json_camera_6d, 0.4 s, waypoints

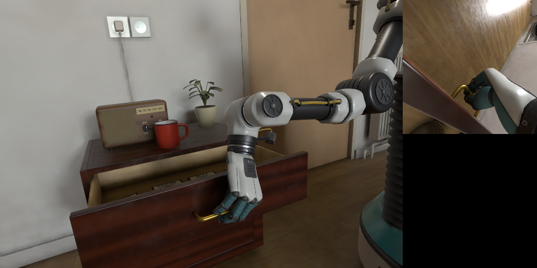R 59 177 495, -46 81 35, 40 55 -74, 0, tips 14 38 124, 22 49 124, 6 50 126, -12 57 122, -28 50 109. Camera 337, -9 -97 -24
{"arm": {"position": [0.059, 0.177, 0.495], "rotation": [0.793, 0.200, 0.575, 0.398, 0.546, -0.738], "gripper": 0.000, "thumb": [0.014, 0.038, 0.124], "index": [0.022, 0.049, 0.124], "middle": [0.006, 0.050, 0.126], "ring": [-0.012, 0.057, 0.122], "little": [-0.028, 0.050, 0.109]}}

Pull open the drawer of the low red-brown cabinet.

{"arm": {"position": [0.059, 0.176, 0.494], "rotation": [0.794, 0.202, 0.574, 0.395, 0.545, -0.739], "gripper": 0.031, "thumb": [0.015, 0.022, 0.124], "index": [0.023, 0.066, 0.125], "middle": [0.005, 0.067, 0.126], "ring": [-0.013, 0.068, 0.121], "little": [-0.028, 0.069, 0.109]}}
